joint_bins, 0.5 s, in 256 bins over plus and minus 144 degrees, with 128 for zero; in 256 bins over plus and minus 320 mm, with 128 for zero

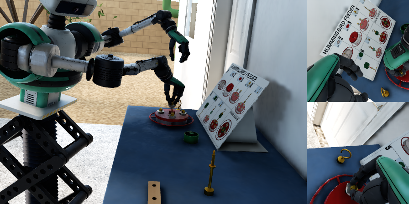R joints 92 -9 -89 71 62 -53 33, 476 280 81, 3 7 -100, 58 81 7, 7, tips 15 33 124, 24 54 125, 6 56 125, -10 43 56, -22 42 51. L joints 78 90 -44 109 98 -76 0, 465 383 264, 1 0 -100, -94 35 -1, 34, tips 15 -22 125, 23 -71 126, 6 -72 126, -10 -40 66, -21 -39 60. Torso joints 215. Base. Camera 729 -1071 463, -24 93 -27, 96 26 7

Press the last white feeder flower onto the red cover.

128 128 128 128 128 128 128 0 128 128 128 128 128 128 128 128 128 128 128 128 128 128 128 128 128 128 128 128 128 128 90 128 128 128 128 128 128 128 128 128 128 128 128 128 128 128 128 128 128 128
